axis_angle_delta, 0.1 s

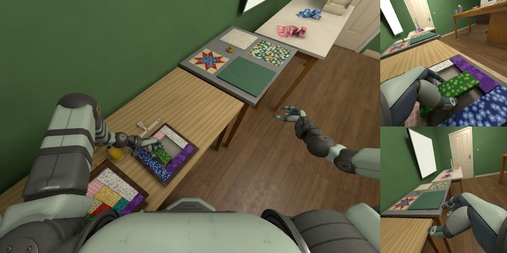R 500 -380 255, 68 57 -46, 65 -76 0, 34, tips 13 7 105, 13 71 106, 5 36 62, -8 34 55. L 406 156 45, -36 -41 -84, -75 66 1, 26, tips 12 -13 105, 12 -64 105, 6 -38 53, -9 -36 47. Base. Head 0 58. Camera 124 -1 749, 53 0 -85, 0 -100 0

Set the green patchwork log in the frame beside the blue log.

right position: -0.1 0.0 0.0; gripper: 3.3; thumb: 0.0 0.1 0.0; index: 0.0 0.0 0.0; middle: 0.0 0.0 0.0; ring: 0.0 0.0 0.0
left position: -0.1 0.1 -0.1; rotation: 0.38 -0.01 -0.92 0.2; gripper: 1.1; thumb: 0.1 -1.7 -0.3; index: 0.2 1.7 -0.3; middle: 0.0 0.1 0.0; ring: 0.0 0.0 0.0
base: 0.0 0.0 0.0
head: -0.1 -0.1
